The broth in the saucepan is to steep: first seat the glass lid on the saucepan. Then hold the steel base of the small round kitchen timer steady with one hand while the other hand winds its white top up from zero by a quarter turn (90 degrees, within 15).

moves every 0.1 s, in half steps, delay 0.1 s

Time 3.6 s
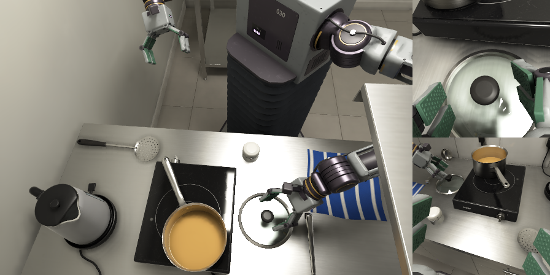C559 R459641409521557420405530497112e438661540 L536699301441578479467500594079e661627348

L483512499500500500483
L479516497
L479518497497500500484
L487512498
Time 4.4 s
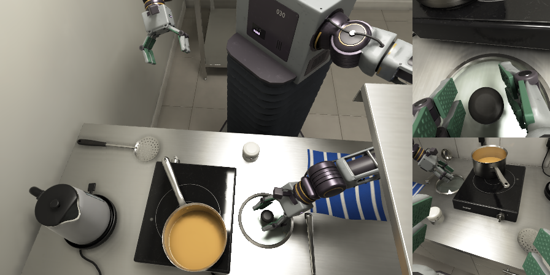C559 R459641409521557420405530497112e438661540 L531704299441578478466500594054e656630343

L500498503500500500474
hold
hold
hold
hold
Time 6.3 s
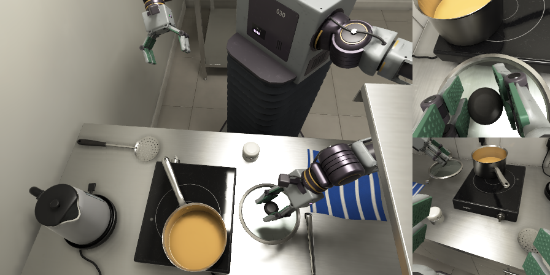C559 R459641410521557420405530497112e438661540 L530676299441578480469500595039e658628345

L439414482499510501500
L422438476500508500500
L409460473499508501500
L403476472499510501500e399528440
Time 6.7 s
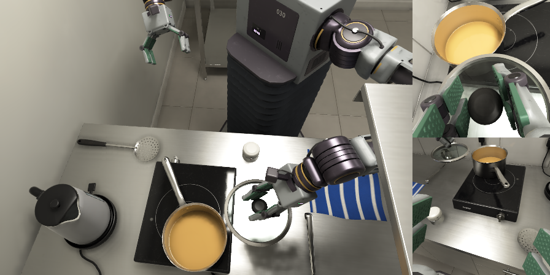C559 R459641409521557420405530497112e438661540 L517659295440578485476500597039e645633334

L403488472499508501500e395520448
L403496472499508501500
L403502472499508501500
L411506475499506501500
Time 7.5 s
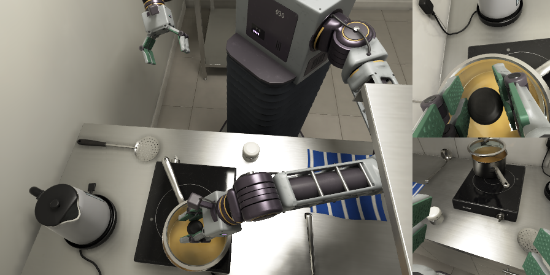C559 R459641409521557420405530497112e438661540 L478659282438578492488500599039e606641319

hold
hold
hold
hold
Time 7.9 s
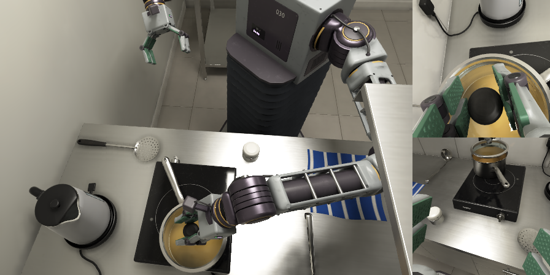C559 R459641409521557420405530497112e438661541 L476661281438578492488500599039e604641319

hold
L503500503
L504502504
L504504504
L503506503
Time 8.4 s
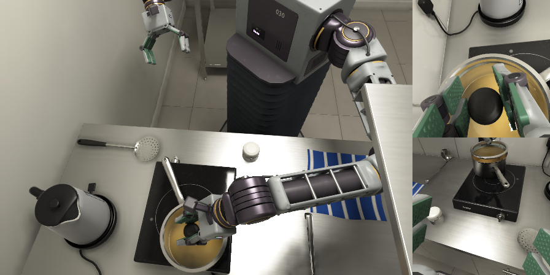C559 R459641409521557420405530497112e438661540 L476662281438578492488500599039e605642319

L503506503
L503506503
L503504503
L501504504
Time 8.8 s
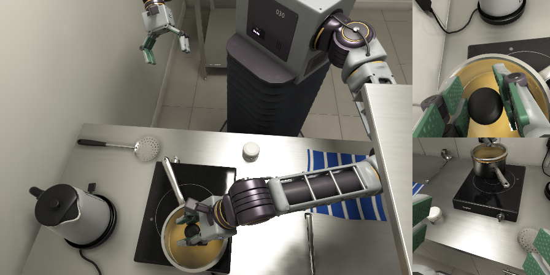C559 R459641409521557420405530497112e438661540 L476665281438578492488500599039e605643319

L501502504
L503500503
L501500501
L501500501
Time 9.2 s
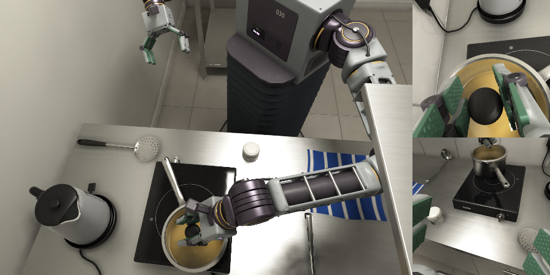C559 R459641409521557420405530497112e438661540 L476666281438578492488500599039e605643319

L503502503
L503502503
L503504503
L503496503
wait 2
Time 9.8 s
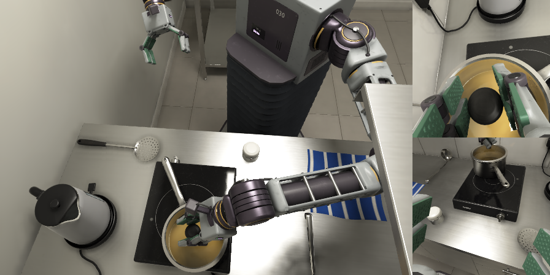C559 R459641409521557420405530497112e438661540 L477666282438578492488500599039e605643319

hold
hold
hold
L500498503500500500527
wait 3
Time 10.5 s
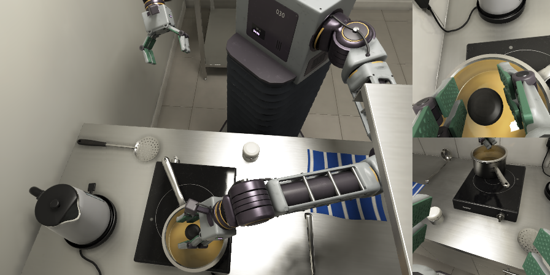C559 R459641409521557420405530497112e438661540 L476666282438578492488500599060e605643319

hold
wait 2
R518504490507500502500 L519484507
R537510475513500502496 L539472514500500500504
R558518459518500505500 L562470528501502504500
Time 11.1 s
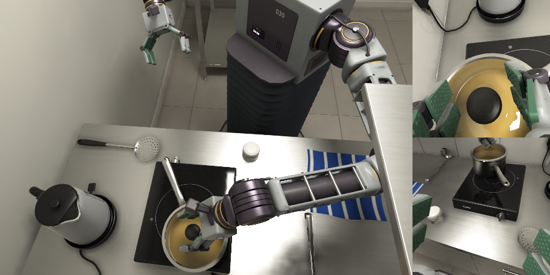C559 R461642408520560422404529498112e436661534 L479665282438578492487501599067e609642320

R571524450524500508494 L580480542502508509503
R575524449526500509500 L585494550503514513500
R572526452525500507500 L579504556506520519500
R569530452525498507500 L576512558507524520500
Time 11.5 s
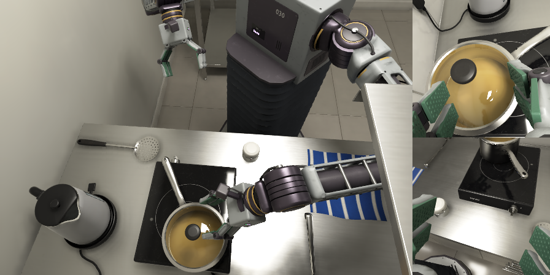C559 R474647398517572433403525502105e431660515 L493662290433574496493499600072e626640324

R568530453524498506495 L573518561507524523504
R565530456524500506500 L569524562507524523500
R562532458524500506500 L567526561507524520500
R561532457524500506500 L563528559507522520500
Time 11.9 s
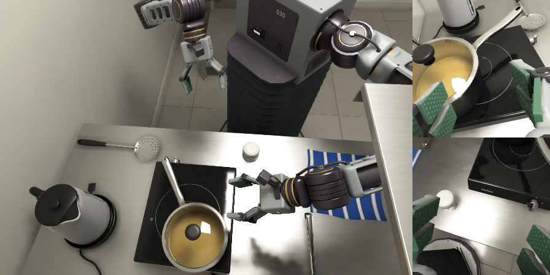C559 R489654387514584448402520506100e432655489 L509666303422562512511495599076e647633335

R559534458522500507500 L560532559506522522500e544482541
R560538460522500507496 L560534559506522522504e539494538
R559542461524500506500 L559536560506522522500
R559544461524500506500 L556540563506524522500
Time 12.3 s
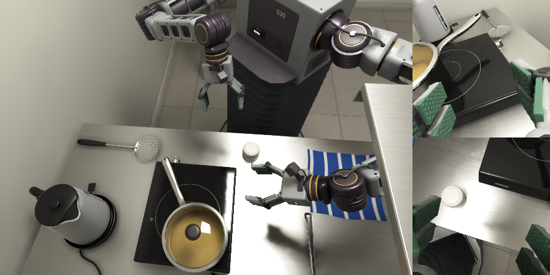C559 R504664375509594467401512510096e441650462 L525675317416546529530494595080e661627348

R559550461524500506500 L554546567506524522500
R556556461522500507495 L554552570507524523504
R552566465525500507500e561490430 L550556571507526523500
R547570469525500507500e559478437 L543558569507526523500
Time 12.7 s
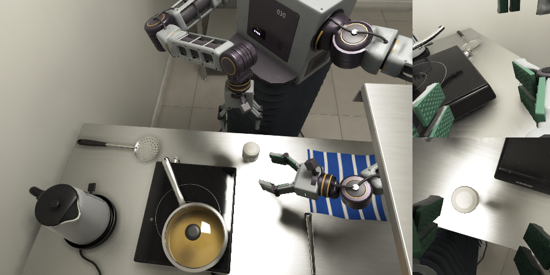C559 R516677366504599486401505511091e454648445 L537686331416530546547496588084e664628352

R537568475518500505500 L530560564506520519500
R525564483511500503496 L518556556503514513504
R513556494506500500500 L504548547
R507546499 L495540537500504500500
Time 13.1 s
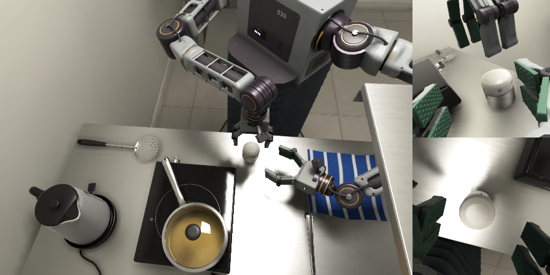C559 R524691360500600500401500512087e461647439 L542698342419517557557500582089e662631349

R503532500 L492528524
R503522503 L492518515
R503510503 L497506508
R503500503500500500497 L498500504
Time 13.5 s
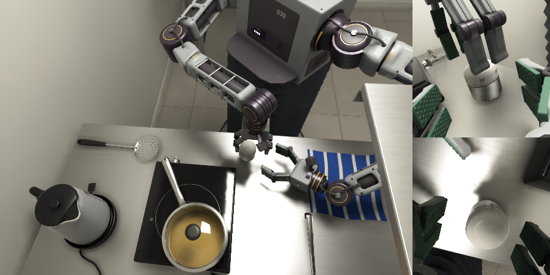C559 R524699360500600500401500512087e463651438 L540706348420517558559500581089e659633346

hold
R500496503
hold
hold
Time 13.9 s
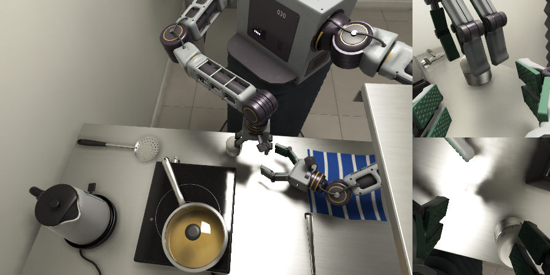C559 R525700359500600500401500512084e463651438 L540706348420517558559500581088e659633345

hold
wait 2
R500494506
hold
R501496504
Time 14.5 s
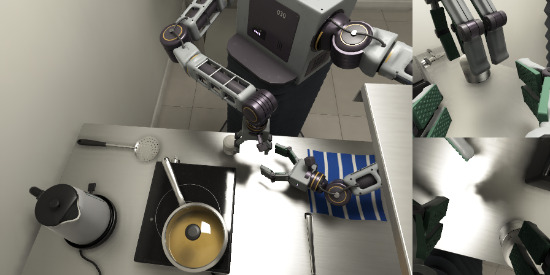C559 R525699360500600500401500512084e463651438 L540706348420517558559500581088e659633345

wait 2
R487492509 L492490512500496500500
R471486515 L483484523500492500500
R453480523 L471482537500488500500
R443478529 L462482544500486500500
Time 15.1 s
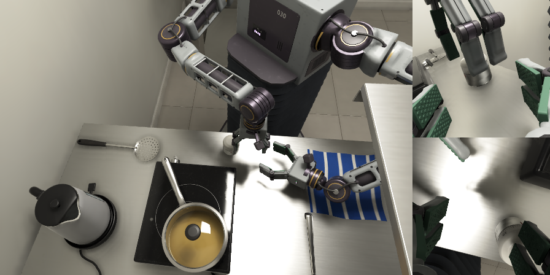C559 R522698361500600500401500512084e460650440 L538705350419517556556500583088e659632346

R442484528 L463486543500486500500
R449494524499500501500 L468496536497488500500
R462506518 L473506527500490500500
R474516513 L478510520500492500500
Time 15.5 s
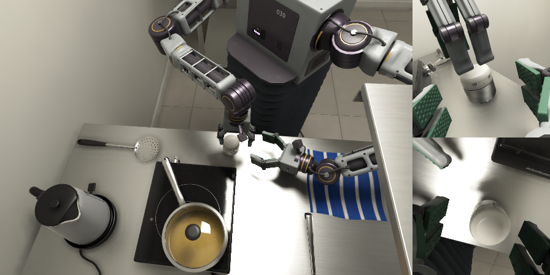C559 R509696366500600499401500512084e452650448 L530703359414518547548500588088e660633346

R488516508 L485510513
R496512504 L491506508
R498506504
hold
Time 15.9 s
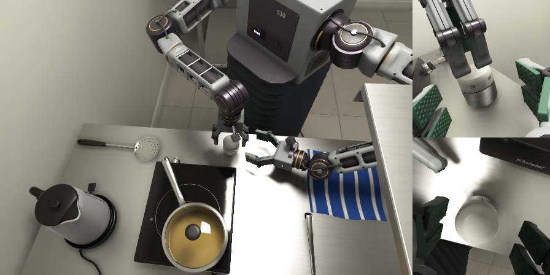C559 R506699368500600500401500512084e450651451 L526705361412517544545500589088e657635344

R501496504
hold
R503498503500500500497 L500498503
R505506506
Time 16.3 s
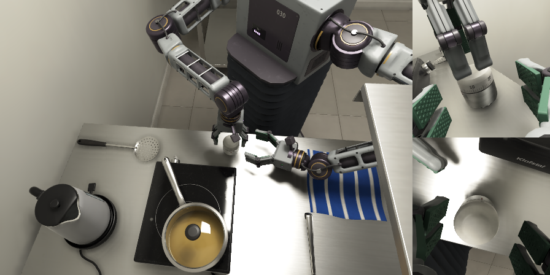C559 R506700368500600500401500512084e449651451 L526705361412517544545500589088e657635344

R508516509500500500493
R507522507
R502524506500500500497
R501518504
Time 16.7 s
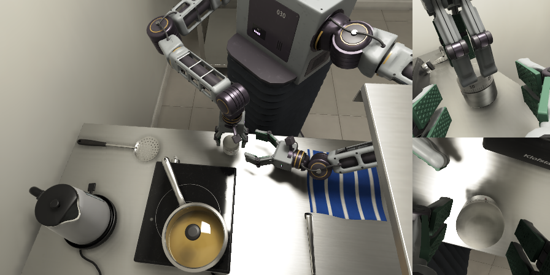C559 R507703369500600500401500512077e450653451 L526706361412517544545500589088e657635344

R501510504
hold
hold
R500496503500500500477
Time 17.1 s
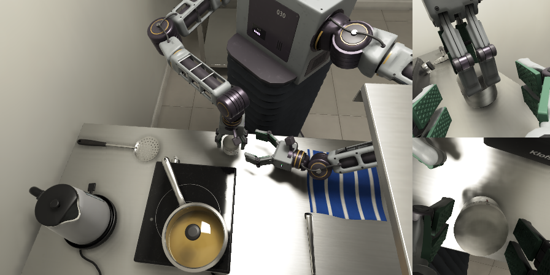C559 R507706369500600500401500512073e450654451 L526706361412517544545500589088e657635344

hold
hold
hold
hold
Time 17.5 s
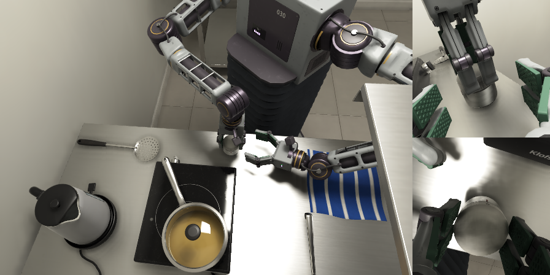C559 R507706369500600500401500512060e450654451 L526706361412517544545500589088e657635344

hold
R501490501 L497498505
R501480501 L494498508
R501464504 L487500512
R502454506 L478502514
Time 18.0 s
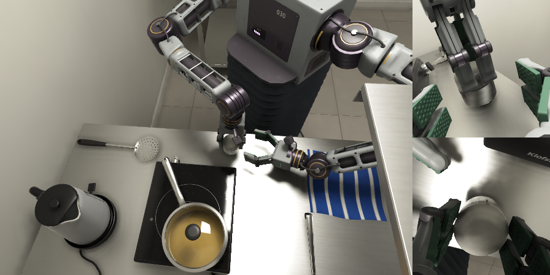C559 R507703369500600500401500512060e450652451 L524706362412517544545500589088e656636342

R504454504 L472504517
R505460506 L472504517500500500500
R507472507 L476502516
R508484509 L484500512
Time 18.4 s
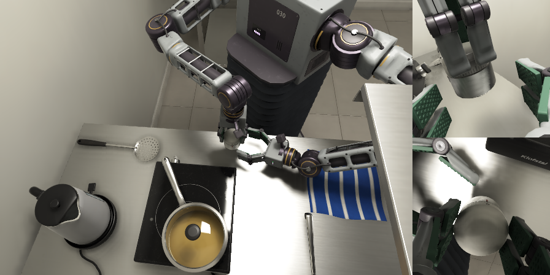C559 R508695370500600500401500512060e449650450 L519707365412517544545500589089e652638339

L494500508
L500498506
hold
hold
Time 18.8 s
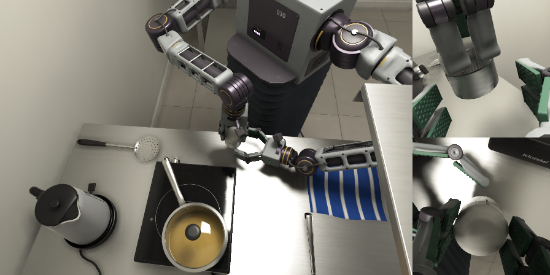C559 R509694370500600500401500512060e449649450 L517708366412517544545500589088e650639337

L483502505500500500495
L467508508500500500491
R500496503 L460508512
L461504513500500500486
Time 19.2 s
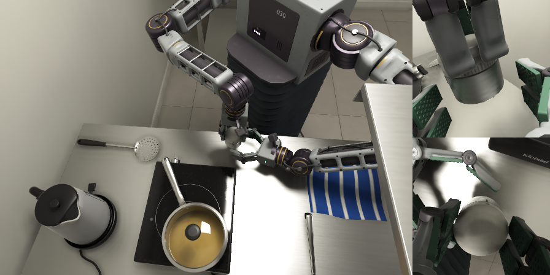C559 R509694370500600500401500512060e449649450 L511709367412517544545500589088e644642333

L471500512
L485498510
L495496507
hold
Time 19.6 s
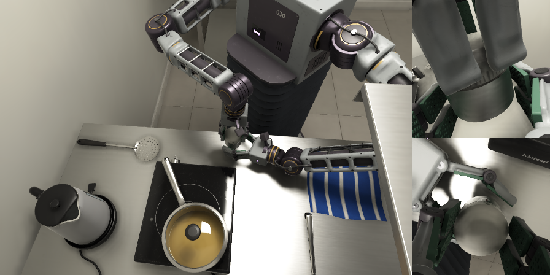C559 R509694370500600500401500512060e449649450 L507710369412517544545500589074e640643331

L500496503
L500496503500500500476
hold
hold
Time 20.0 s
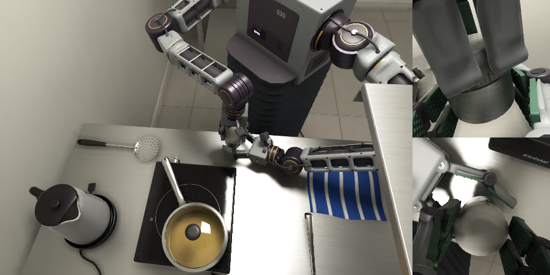C559 R509694370499600500401499512060e449649450 L507710369412517544545500589064e640643331

hold
hold
L499498501
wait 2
R504496504500518497500
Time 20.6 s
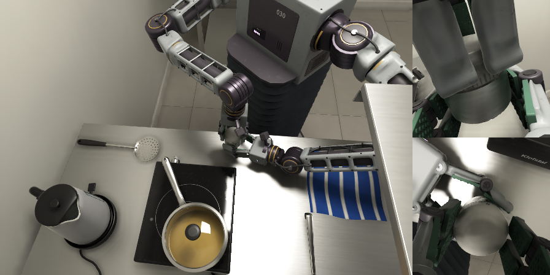C559 R508694370499600500401499512060e449649450 L507710369412517545545500589060e640643331

R504496504500540497500e506516498
R504496504500560497500
R504496504501574499500
R504496504501580499500
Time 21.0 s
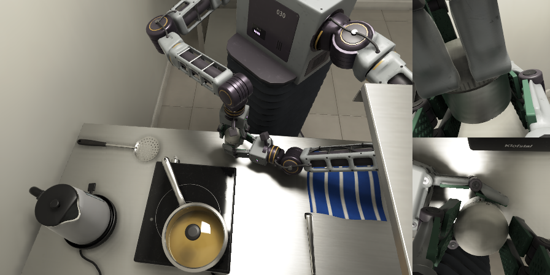C559 R508694370499600500410500545060e450651450 L507710369412517545545500589060e640643331

R504496504500580497500
R504496504500580497500
R504496504501582499500
R504496504501582499500
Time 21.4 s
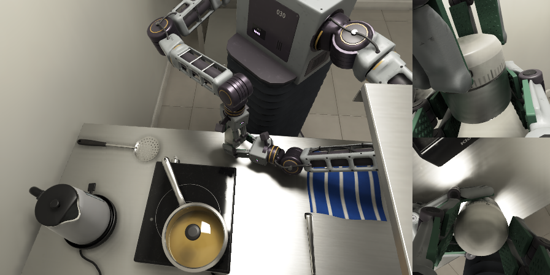C559 R508694370499600500452500588060e450653451 L507710369412517545545500589060e640643331

R504496504500574497500e500492497
R504496504500566497500
R504494504501550499500e500492497
R505496503501532499500
